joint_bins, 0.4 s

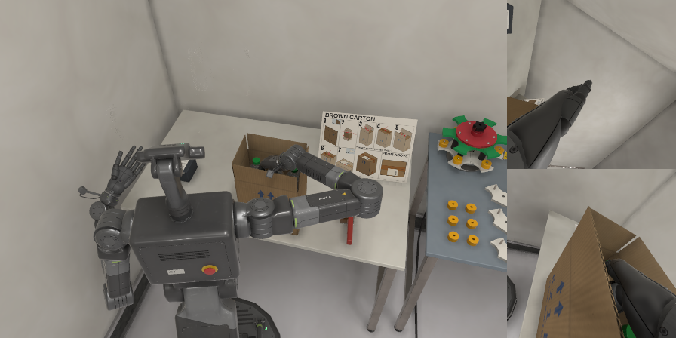R joints 79 85 -86 129 83 -45 5, 363 -262 1014, 2 6 -100, 76 65 5, 42, tips 15 18 124, 24 76 125, 6 75 125, -10 41 64, -22 40 57. L joints -11 12 25 130 123 -44 76, 346 252 1219, 11 -48 87, -92 27 27, 29, tips 56 -104 74, 26 -141 100, 4 -154 102, -18 -145 97, -40 -123 85. Torso joints 360. Base. Camera -718 -244 2228, 69 3 -73, -4 -100 -7

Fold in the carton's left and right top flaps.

148 131 152 136 151 95 136 114 128 128 128 128 128 128 128 128 128 128 127 129 128 128 128 128 128 128 128 128 128 128 73 128 128 128 127 131 131 128 128 128 128 128 128 128 128 128 128 128 128 128
